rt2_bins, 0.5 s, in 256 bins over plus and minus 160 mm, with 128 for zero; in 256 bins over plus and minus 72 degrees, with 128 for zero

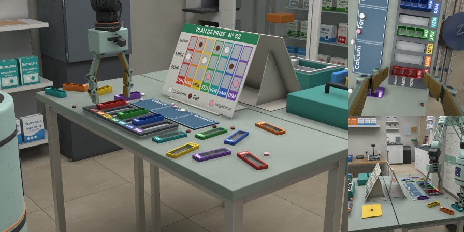R 674 452 61, 0 0 -100, -100 1 0, 118. Base. Camera -242 -1112 546, 58 76 -30, 79 -61 -1

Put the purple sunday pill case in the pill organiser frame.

0 193 176 135 128 128 129 84 128 128 128
